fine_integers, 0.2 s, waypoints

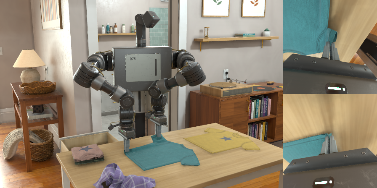R 412 -138 826, -3 0 -100, -94 -33 3, 4. L 286 60 851, -2 -1 -100, -94 -33 2, 4. Base. Camera 1910 -262 1445, -97 13 -21, 14 99 -1
41151,-13835,82630,25444,-18094,-291,357,28609,6005,85083,25502,-18016,-219,442,0,0,0

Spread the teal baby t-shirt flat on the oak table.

41846,-13531,83210,25023,-17797,-867,0,30272,6562,86666,25082,-17720,-799,600,11,0,1
